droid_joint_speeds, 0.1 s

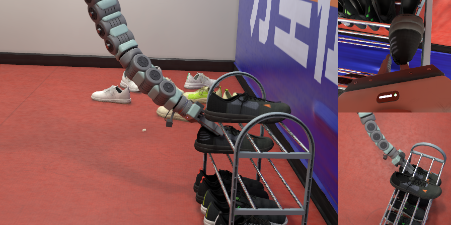R joints 51 -2 -9 12 82 -9 -151, 572 -62 288, 84 -5 -54, -16 93 -34, 25. Torso joints 34. Camera 343 -2039 891, 2 97 -26, 100 -1 4

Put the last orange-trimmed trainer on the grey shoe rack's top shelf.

[0.01, 0.01, -0.01, -0.02, 0.03, 0.01, -0.05, 0.77, 0.000]
